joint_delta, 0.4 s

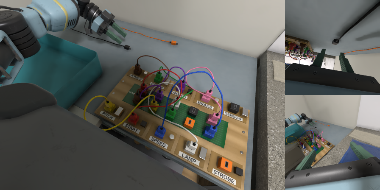R joints 95 110 -56 127 -31 41 -52, 413 -353 1100, 59 70 -40, 77 -64 1, 110. L joints 112 48 -88 41 143 -84 87, 644 384 917, 15 -79 -59, 98 18 1, 45. Torso joints 373. Base. Head 28 55. Camera 190 34 1264, 51 27 -82, 47 -88 0

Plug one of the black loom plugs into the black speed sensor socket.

L470491509507499538499487 B500500500
